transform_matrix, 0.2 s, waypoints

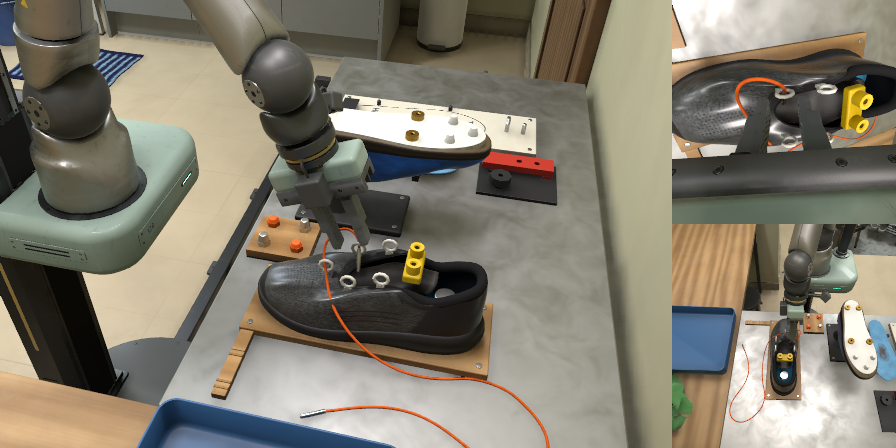R 480 -113 122, 37 0 -93, 93 0 37, 26. Camera 603 -713 649, -17 75 -64, 97 24 1
matrix: 0.004 0.928 0.374 0.480 1.000 -0.004 -0.002 -0.113 0.000 0.374 -0.928 0.122; gripper: 0.026

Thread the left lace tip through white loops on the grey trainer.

matrix: 0.011 0.928 0.374 0.483 1.000 -0.010 -0.003 -0.119 0.002 0.374 -0.928 0.115
